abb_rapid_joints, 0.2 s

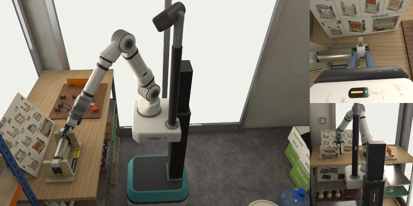R joints -37 18 122 -61 23 90, 528 258 155, 57 0 -82, 1 -100 0, 24. Torso joints 556. Base. Camera 84 1231 1099, -4 -78 -62, -100 4 1
MoveAbsJ [-37.0,17.8,121.6,-60.7,22.8,89.6], vmax, fine, tool0;
g_MoveTo 24.0;
Set_torso [555.9];
Set_base [0.0,0.0,0.0];

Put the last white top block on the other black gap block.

MoveAbsJ [-37.0,18.2,121.8,-62.0,22.5,91.1], vmax, fine, tool0;
g_MoveTo 0.2;
Set_base [-0.1,0.0,0.0];
